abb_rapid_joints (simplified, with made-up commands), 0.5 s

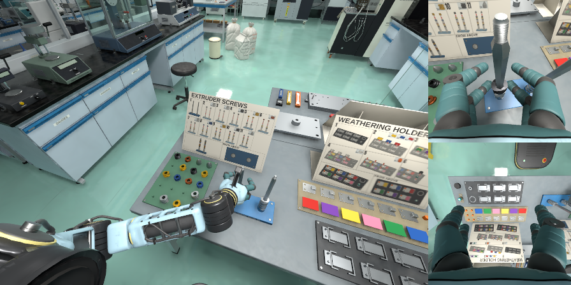R joints 16 113 2 107 -63 101 107, 359 -427 432, 0 0 -100, 0 100 0, 112, tips 19 -66 131, 19 66 131, -19 66 131, -19 -66 131. L joints 13 27 -56 119 -19 -68 147, 472 44 143, 81 -14 -56, -17 -99 0, 37, tips 19 27 131, 19 -26 131, -19 -20 133, -19 20 133. Torso joints 773. Base. Head 19 46. Camera 129 25 687, 66 23 -72, 32 -95 0
T_ROB_R: MoveAbsJ [16.4,112.5,2.0,107.3,-63.0,101.0,107.0], v10, fine, tool0;
T_ROB_R: g_MoveTo 111.7;
T_ROB_R: Set_thumb [18.6,-65.9,131.2];
T_ROB_R: Set_index [18.6,65.7,131.2];
T_ROB_R: Set_middle [-18.6,65.7,131.2];
T_ROB_R: Set_ring [-18.6,-65.7,131.2];
T_ROB_L: MoveAbsJ [12.6,26.9,-56.2,119.3,-19.2,-68.3,146.9], v10, fine, tool0;
T_ROB_L: g_MoveTo 36.7;
T_ROB_L: Set_thumb [18.6,26.6,131.0];
T_ROB_L: Set_index [18.6,-26.2,131.2];
T_ROB_L: Set_middle [-18.6,-20.5,132.6];
T_ROB_L: Set_ring [-18.6,20.4,133.4];
Set_torso [773.2];
Set_base [0.0,0.0,0.0];
Set_head [18.8,45.9];

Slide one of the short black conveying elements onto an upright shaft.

T_ROB_L: MoveAbsJ [11.7,27.0,-57.6,115.5,-22.0,-64.5,150.2], v50, fine, tool0;
T_ROB_L: g_MoveTo 36.9;
T_ROB_L: Set_thumb [18.6,26.6,130.7];
T_ROB_L: Set_index [18.6,-26.8,131.0];
T_ROB_L: Set_middle [-18.6,-11.0,130.1];
T_ROB_L: Set_ring [-18.6,11.0,131.0];
